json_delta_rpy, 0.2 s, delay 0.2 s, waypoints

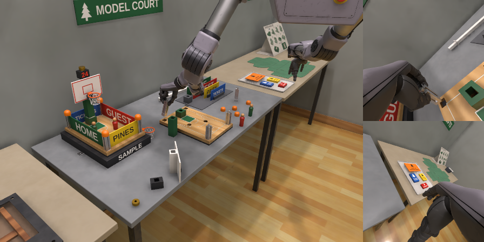R 618 -139 180, 0 0 -100, 100 0 0, 96, tips 15 -12 123, 26 105 124, 5 106 125, -16 106 122, -40 102 103. L 229 554 129, -6 23 -97, -51 -84 -17, 16, tips 15 -31 124, 22 -63 125, 5 -63 125, -12 -43 56, -28 -40 51. Base. Camera -1058 277 753, 86 13 -49, 16 -99 1

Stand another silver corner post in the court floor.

{"right": {"position": {"x": 0.3, "y": 0.1, "z": 0.2}}, "left": {"position": {"x": -0.5, "y": 0.7, "z": -13.7}, "rotation": {"roll": 0.1, "pitch": 0.0, "yaw": 0.0}, "grip": 0.02, "thumb": {"thumb_x": 1.9, "thumb_y": -18.1, "thumb_z": -6.3}, "index": {"index_x": -1.0, "index_y": 9.7, "index_z": -2.9}, "middle": {"middle_x": 0.0, "middle_y": 8.0, "middle_z": -3.4}, "ring": {"ring_x": 0.2, "ring_y": 0.4, "ring_z": 0.2}, "little": {"little_x": 0.3, "little_y": 0.3, "little_z": 0.2}}, "base": {"forward": 0.2, "left": -0.8, "turn_left": 0.0}}
